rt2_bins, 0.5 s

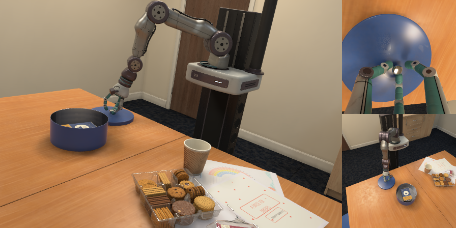R 391 -272 34, 27 -22 -94, -19 -97 17, 27, tips 0 -21 123, 17 10 123, -17 10 123. Camera 1258 683 489, -77 -56 -32, -62 77 15

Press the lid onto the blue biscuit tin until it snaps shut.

0 128 128 128 128 128 128 223 128 131 128 124 126 128 129 128 128
